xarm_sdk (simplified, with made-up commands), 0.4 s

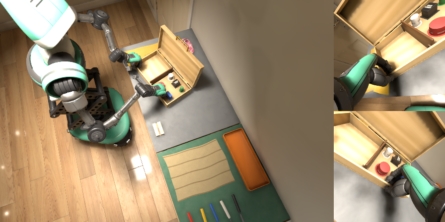R 471 -252 45, 1 0 -100, 96 27 1, 3, tips 16 38 124, 24 56 126, 6 56 126, -10 40 66, -22 39 60. L 406 -22 44, 0 0 -100, -96 -27 0, 2, tips 13 -37 125, 23 -53 125, 6 -53 125, -10 -41 64, -21 -39 58. Base. Camera 311 -827 1230, 13 35 -93, 94 -34 0
right.set_servo_cartesian([471.4, -252.0, 44.7, 179.6, -0.1, 105.7])
right.set_gripper_position(24)
right.move_thumb(15.7, 38.1, 124.3)
right.move_index(24.4, 55.5, 126.3)
right.move_middle(6.2, 55.9, 125.6)
right.move_ring(-9.9, 40.1, 65.7)
right.move_little(-21.6, 38.9, 59.5)
left.set_servo_cartesian([405.7, -21.6, 44.0, -179.9, 0.2, -74.1])
left.set_gripper_position(16)
left.move_thumb(12.7, -36.6, 124.5)
left.move_index(23.2, -53.4, 124.9)
left.move_middle(6.4, -53.4, 124.8)
left.move_ring(-9.9, -40.6, 64.5)
left.move_little(-21.2, -39.4, 58.2)
base.move(0.0, 0.0, 0.0)

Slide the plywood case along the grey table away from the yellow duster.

right.set_servo_cartesian([479.4, -292.3, 44.3, 180.0, 0.1, 102.4])
right.set_gripper_position(0)
right.move_thumb(17.6, 57.5, 115.8)
right.move_index(21.6, 43.4, 120.5)
right.move_middle(5.4, 43.2, 119.6)
right.move_ring(-9.9, 40.2, 60.6)
right.move_little(-20.5, 40.1, 56.1)
left.set_servo_cartesian([427.8, -58.7, 45.3, -179.7, 0.1, -77.6])
left.set_gripper_position(0)
left.move_thumb(20.1, -61.3, 113.8)
left.move_index(21.4, -45.1, 121.3)
left.move_middle(5.3, -45.6, 120.3)
left.move_ring(-9.9, -40.5, 60.6)
left.move_little(-20.4, -39.7, 54.4)
base.move(-0.1, 0.1, 0.0)
